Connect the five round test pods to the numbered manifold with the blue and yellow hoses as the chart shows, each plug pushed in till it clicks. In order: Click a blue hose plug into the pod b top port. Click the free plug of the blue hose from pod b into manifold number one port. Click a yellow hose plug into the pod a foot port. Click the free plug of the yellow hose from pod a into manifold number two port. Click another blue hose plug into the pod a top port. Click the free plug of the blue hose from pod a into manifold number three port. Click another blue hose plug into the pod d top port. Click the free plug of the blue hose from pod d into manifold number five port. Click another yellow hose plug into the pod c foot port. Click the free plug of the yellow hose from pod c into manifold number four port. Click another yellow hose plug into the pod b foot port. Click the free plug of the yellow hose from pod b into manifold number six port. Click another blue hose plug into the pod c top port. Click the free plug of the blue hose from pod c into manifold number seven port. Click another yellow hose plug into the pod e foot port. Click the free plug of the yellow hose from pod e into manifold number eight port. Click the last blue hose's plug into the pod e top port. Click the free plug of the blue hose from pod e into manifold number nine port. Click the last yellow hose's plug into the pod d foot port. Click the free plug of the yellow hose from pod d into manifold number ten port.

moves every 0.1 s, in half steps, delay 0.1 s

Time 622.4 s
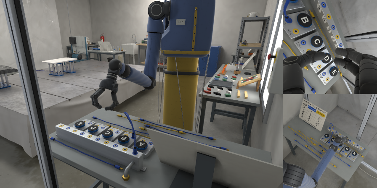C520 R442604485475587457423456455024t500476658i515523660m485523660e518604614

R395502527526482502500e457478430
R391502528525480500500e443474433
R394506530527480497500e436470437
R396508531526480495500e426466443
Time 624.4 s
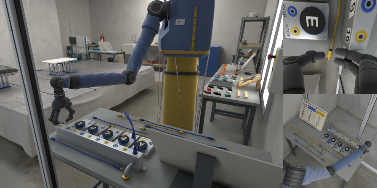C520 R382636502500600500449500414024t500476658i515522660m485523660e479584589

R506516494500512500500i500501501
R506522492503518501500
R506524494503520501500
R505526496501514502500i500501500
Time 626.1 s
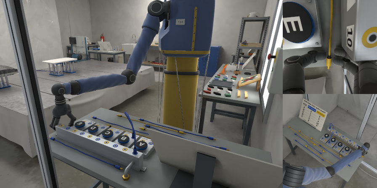C520 R382647501500600499438500422014t500481658i515519660m485517660e478585590

Rt500503500i500496500m500495500
Rt500503500i500496501m500495500
Rt500504500m500495500
Rt500499500i500495500m500501500
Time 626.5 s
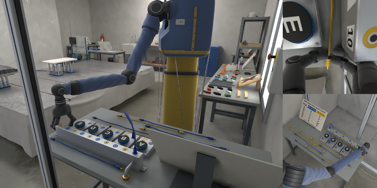C520 R382647500500600500438500422008t500484659i515515660m485513660e478584590

Ri500494500m500501500
Rm500501499
Ri500495500
Ri500494500
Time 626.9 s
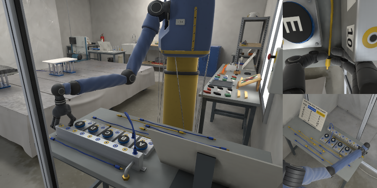C520 R382647501500600500438500422007t500483659i515511661m485513660e478584590

hold
Ri500494499
R504498501500500500500t500502500i500498499m500499500
Rt500505498i500496498m500497499
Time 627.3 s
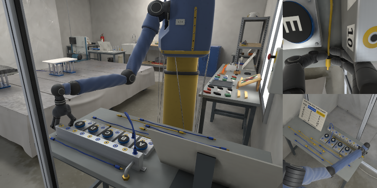C520 R382648501500600500438500422005t500482659i515507661m485513660e478584590

Rt500509496i500494496m500494497
Rt500509495i500493495m500493497
R504496501
R504482501t500508496i500493496m500493497
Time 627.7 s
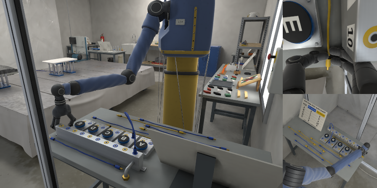C520 R382648501501600500437500422002t500485658i515507660m485512660e478584590

R504462501
R508432497
R513406495497500503500i500493496
R518394492491500511500
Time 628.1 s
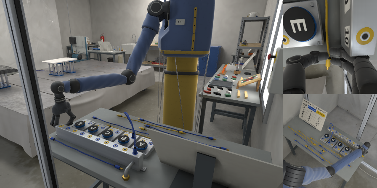C520 R382639501500600500437500422001t500486658i515507660m485512660e479585589

R524398490482498523500
R530408490476498529500
R526422495475500532500t500508496i500493496
R523430494475500532500
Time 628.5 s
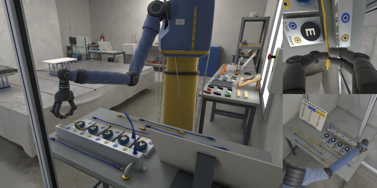C520 R386620498485598487439480423001t500486658i515506660m485512660e487591597

R521432493475500532500
R523432492474500530500
R527430493472500531500m500492497
R530428490472500531500
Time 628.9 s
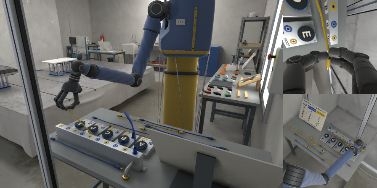C520 R390607496464589471446455429001t500486658i515506660m485512660e490597612

R532428489473500532500
R532428487473498532500t500506497i500494497m500494497
R532428487470498531500t500504498i500496498m500496498
R535426484470498529500t500503499m500497499e427474588
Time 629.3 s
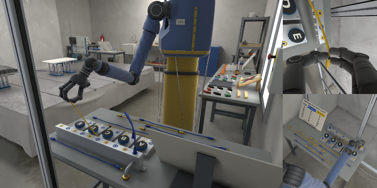C520 R396592493446572456459432440001t500485658i515506660m485512660e477595635

R540424482470498529500e435472564
R542422481472498531500e438468542
R544420479472500531500e435462526
R544416481470500531500e450468508
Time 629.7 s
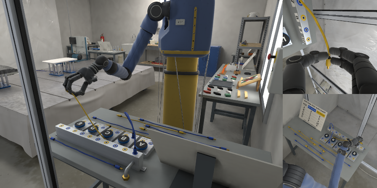C520 R403577489434549443475414455002t500485659i515506661m485513661e462587646

R544414481470500531500
R547408482472500531500
R548404479472498529500
R548400479471498527500
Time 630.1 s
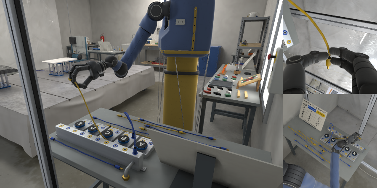C520 R412559485427523435494404473002t500485659i515506661m485513661e460586642

R544396481473498526500
R544392485474498524500e502502470
R540392488475496521500e495496472
R540390495477496518500e492494475
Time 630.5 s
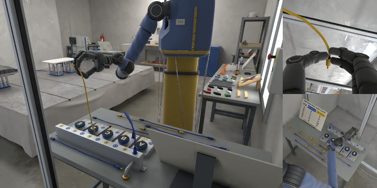C520 R420538481427499432511401491002t500485659i515506661m485513661e462587636

R539392504478496516500e492494482
R549404521479496513500e494498496
R564424539483494512500e505504515
R576458556484494510500e517512543
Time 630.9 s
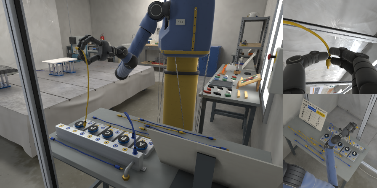C520 R429517483430482431520402506002t500485659i515506661m485513661e462587634

R583492569485494507500e526516565
R589518569487494506500e534520575
R593528563489494506500e542522572
R598532553489494504500e549522564
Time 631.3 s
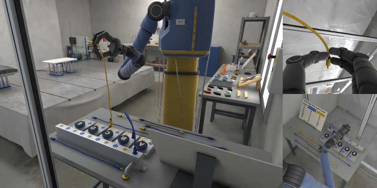C520 R446516496435473430524404515002t500485659i515506661m485513661e470592647

R601532544490494501500
R604530526492492501500
R609526503494492500500
R611520484494492500500e569528485
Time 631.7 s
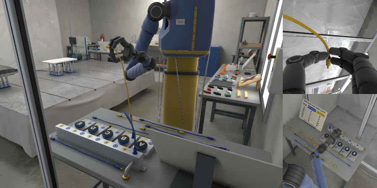C520 R467523503438468428523405522002t500485659i515506661m485513661e484598654

R610518469496492499500e568526469
R608516463495492497500m500496498e568524464
R609512459495492498500e569520460
R606510458497492497500e566516458
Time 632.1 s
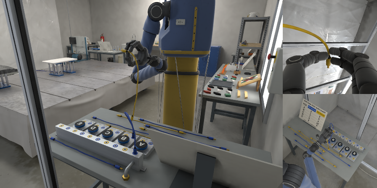C520 R489527497441467426521406526002t500485659i515506660m485513661e500603647

R605510456499492496500e566514457
R605510454499492496500t500505497e565514455
R602510453497492499500e563510455
R602508451497492499500m500496497
